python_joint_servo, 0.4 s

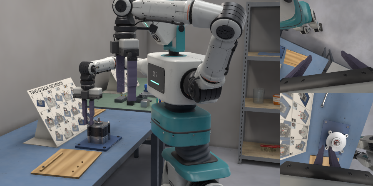R joints 96 77 -96 122 -89 89 167, 365 -336 963, 0 0 -100, -86 52 0, 19. L joints -7 135 36 107 -40 95 -143, 337 284 1225, 0 0 -100, 0 100 0, 128. Torso joints 393. Base. Camera 610 1371 1450, -27 -94 -20, -96 28 0
right.servo_j([1.675, 1.335, -1.671, 2.136, -1.548, 1.556, 2.914])
right.gripper.move(0.019)
left.servo_j([-0.116, 2.349, 0.621, 1.874, -0.702, 1.665, -2.491])
left.gripper.move(0.128)
torso.move(0.393)
base.move(0.000, 0.000, 0.000)

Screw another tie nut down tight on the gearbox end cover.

right.servo_j([1.666, 1.333, -1.660, 2.136, -1.547, 1.559, 2.737])
right.gripper.move(0.024)
